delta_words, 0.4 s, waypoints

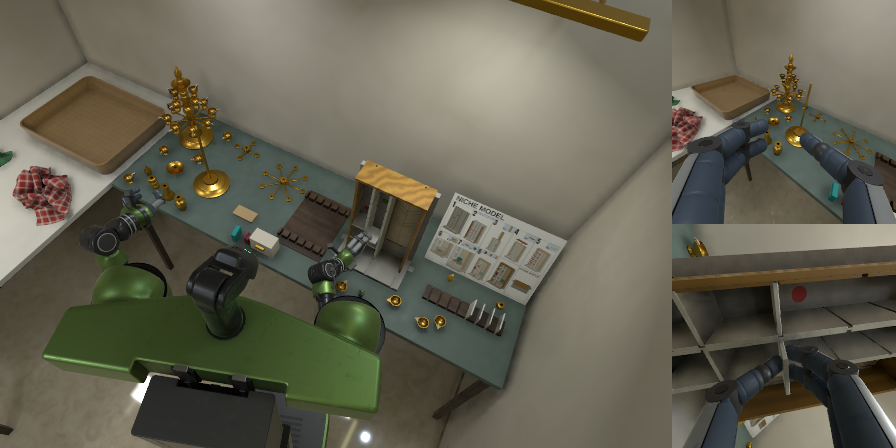R 194 1297 816, 68 -13 72, -9 -99 -10, 0, tips 0 -8 144, 12 8 146, -12 8 146. L -513 1055 797, -12 35 93, 99 0 13, 34, tips 0 26 145, 12 -25 147, -12 -25 146. Base. Camera 2276, 5 83 56, 100 -6 0

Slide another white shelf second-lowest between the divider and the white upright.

R right 4 away 5 tipaway 0t500519490i500482491m500485493 L right 0 tipaway 0 close 1t500500500i500500500m500500500 B500500500
